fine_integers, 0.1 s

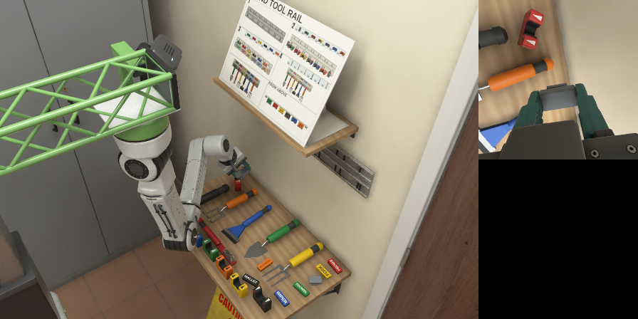R 757 182 177, 51 5 -86, 86 -1 51, 45. Base. Camera 54 -841 1375, 41 61 -68, 83 -56 0
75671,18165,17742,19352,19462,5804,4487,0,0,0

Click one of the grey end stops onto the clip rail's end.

76040,20130,21060,18164,18620,7355,3523,13,-1,-2
